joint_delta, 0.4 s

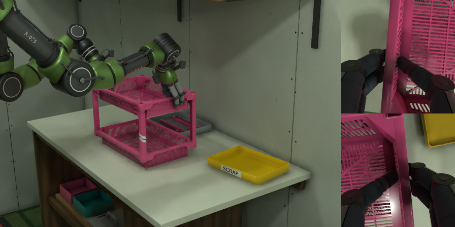R joints -27 36 66 37 -80 88, 658 137 215, 34 10 -93, 37 -93 3, 0, tips 0 -7 145, 12 7 146, -12 6 146. L joints 37 -5 121 44 -99 80, 458 399 214, 39 20 -90, 40 -92 -3, 0, tips 0 6 145, 12 -9 147, -12 -8 146. Torso joints 732. Base. Camera 257 -1595 758, 20 93 -31, 98 -22 -2

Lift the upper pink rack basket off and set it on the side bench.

R500503521497480515500t500514493i500489494m500489495 L500509520503480520500t500484492i500513494m500511494 B500500500
